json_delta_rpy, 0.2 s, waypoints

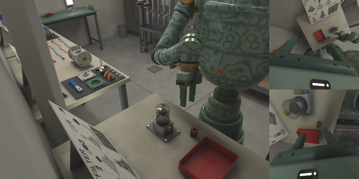R 419 -4 153, 25 19 -95, -96 -5 -27, 61. L 534 234 582, 32 -20 -93, -72 -69 -10, 110. Base. Camera 942 282 612, -55 -62 -56, -71 70 -8

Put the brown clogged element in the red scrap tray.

{"right": {"position": {"x": -7.9, "y": 7.5, "z": -18.7}, "rotation": {"roll": -8.2, "pitch": -7.6, "yaw": 28.1}, "grip": 0.52}, "left": {"position": {"x": -0.1, "y": -0.1, "z": 0.1}}}
